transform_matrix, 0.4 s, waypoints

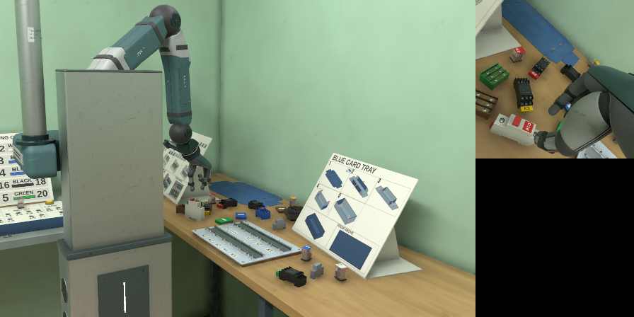R 235 -408 126, 12 7 -99, 17 -98 -5, 17, tips 15 24 124, 16 68 125, 6 44 74. Base. Camera -1276 363 556, 83 -52 -19, -52 -85 2
matrix: 0.978 0.169 0.121 0.235 0.162 -0.985 0.068 -0.408 0.131 -0.047 -0.990 0.126; gripper: 0.017; thumb: 0.015 0.024 0.124; index: 0.016 0.068 0.125; middle: 0.006 0.044 0.074
base: 0.000 0.000 0.000

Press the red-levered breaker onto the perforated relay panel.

matrix: 0.939 0.343 -0.002 0.257 0.341 -0.934 0.105 -0.412 0.034 -0.100 -0.994 0.127; gripper: 0.016; thumb: 0.016 0.025 0.124; index: 0.015 0.069 0.126
base: 0.000 0.000 0.001
